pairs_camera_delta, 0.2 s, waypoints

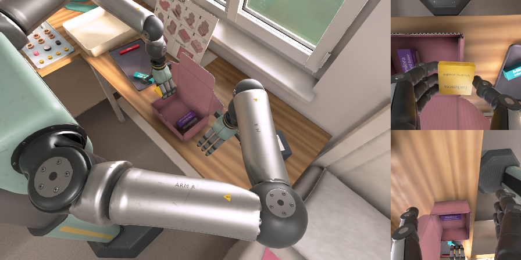R 85 23 811, -19 35 92, -72 59 -37, 126, tips 0 -76 145, 23 74 147, 0 74 147, -23 74 147. L -149 -186 990, -3 49 87, -63 -69 37, 53, tips 0 36 145, 23 -36 146, 0 -35 146, -23 -34 147. Base. Camera 1696, 3 -49 -87

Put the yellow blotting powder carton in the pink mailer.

R: position x=-1 y=+0 z=-1 rotation rx=+0.0 ry=+0.1 rz=+0.0 thumb thumb_x=+0 thumb_y=+0 thumb_z=+0 index index_x=+0 index_y=+0 index_z=+0 middle middle_x=+0 middle_y=+0 middle_z=+0 ring ring_x=+0 ring_y=-1 ring_z=+0 | L: position x=+41 y=+37 z=+4 rotation rx=-0.1 ry=-1.6 rz=-3.4 grip=-15 thumb thumb_x=+0 thumb_y=-13 thumb_z=-3 index index_x=+0 index_y=+8 index_z=-1 middle middle_x=+0 middle_y=+8 middle_z=-1 ring ring_x=+0 ring_y=+8 ring_z=-1 | base forward=+0 left=+0 turn_left=+0.0
